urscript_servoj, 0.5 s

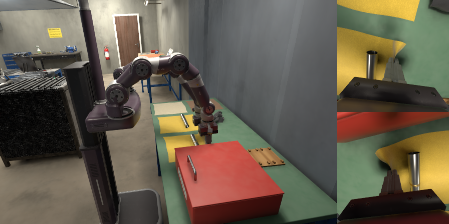R joints 1 49 25 80 0 22 -90, 508 -193 37, 6 0 -100, -100 2 -6, 2. L joints -32 64 15 62 -4 37 -56, 508 -75 34, 6 1 -100, 100 -1 6, 2. Torso joints 803. Base. Camera 182 -1056 631, 12 91 -40, 99 -14 -4
servoj([0.0091, 0.8540, 0.4416, 1.3960, 0.0074, 0.3830, -1.5694]) # right
rq_move(249) # right
servoj([-0.5502, 1.1134, 0.2558, 1.0745, -0.0646, 0.6446, -0.9835]) # left
rq_move(249) # left
set_torso([0.803])
set_base([0.000, 0.000, 0.0000])

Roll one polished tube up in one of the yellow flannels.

servoj([0.0096, 0.7991, 0.4656, 1.4496, 0.0071, 0.3273, -1.5698]) # right
rq_move(254) # right
servoj([-0.5612, 1.0532, 0.2852, 1.1326, -0.1016, 0.5873, -0.9391]) # left
rq_move(254) # left
